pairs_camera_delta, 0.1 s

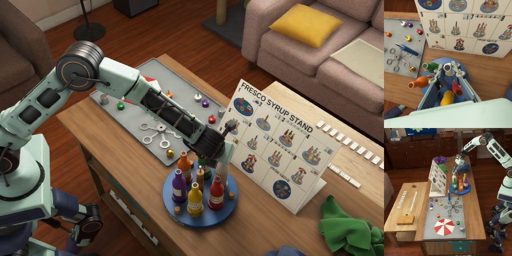R 98 94 1210, 21 21 95, 92 30 -27, 20. Base. Camera 1184, -1 -65 -76

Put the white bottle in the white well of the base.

position x=+0 y=+1 z=+2 grip=-20
